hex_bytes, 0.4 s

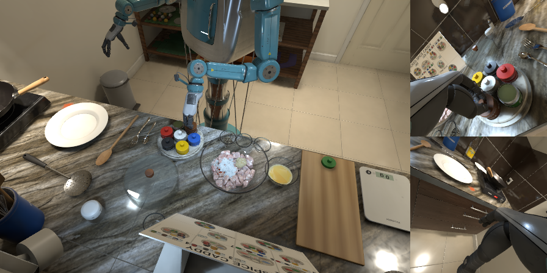R -483 693 1168, 0 100 0, -79 0 -62, 96, tips 15 -12 123, 21 106 124, 4 106 125. L -67 720 658, 0 100 0, 16 0 99, 7, tips 16 -35 125, 24 -56 125, 6 -58 126. Base. Camera 796, -1 78 63, 100 1 0

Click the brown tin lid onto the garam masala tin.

8008008008008008000008008008008008008008008008007FD7FC843800800800FFF800800800800800800800800800800800800
